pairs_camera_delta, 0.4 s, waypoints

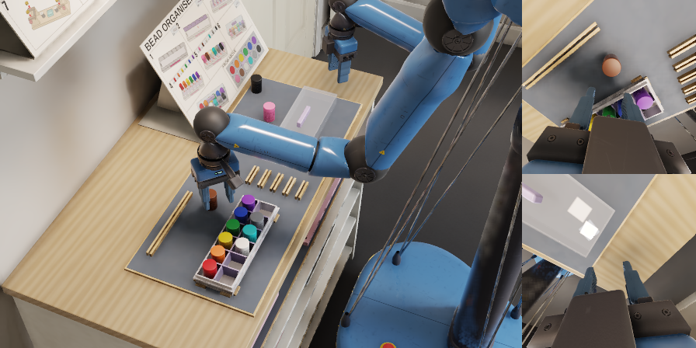R 203 -270 1997, 1 69 73, -37 -67 64, 46. L -97 55 1693, 1 69 72, 93 -27 25, 46. Base. Camera 1344, -1 -69 -72

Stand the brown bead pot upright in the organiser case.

R: position x=+0 y=+0 z=+0 | L: position x=-17 y=-22 z=+25 rotation rx=+0.3 ry=-0.1 rz=+0.1
